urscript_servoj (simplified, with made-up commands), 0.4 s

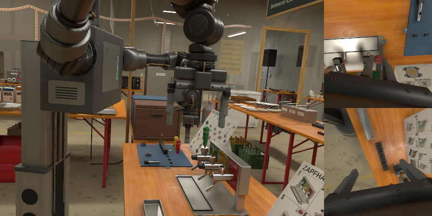R joints 140 47 -134 122 -70 25 -124, 437 -360 1169, 0 0 -100, 99 17 0, 110. L joints 94 40 -112 121 -72 -7 167, 432 267 960, 0 0 -100, 5 100 1, 23. Torso joints 824. Base. Camera 409 -989 1287, -8 99 -15, 99 9 7
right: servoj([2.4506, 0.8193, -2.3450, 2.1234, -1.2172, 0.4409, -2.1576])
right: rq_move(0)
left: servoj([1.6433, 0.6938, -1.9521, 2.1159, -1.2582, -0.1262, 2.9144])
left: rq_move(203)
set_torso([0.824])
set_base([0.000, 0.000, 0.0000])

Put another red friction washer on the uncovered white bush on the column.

right: servoj([2.4477, 0.8199, -2.3447, 2.1243, -1.2150, 0.4382, -2.1563])
left: servoj([1.7255, 0.4077, -1.9500, 1.8257, -1.2303, 0.0553, 2.8848])
left: rq_move(215)
set_torso([0.826])
set_base([0.000, 0.000, -0.0004])
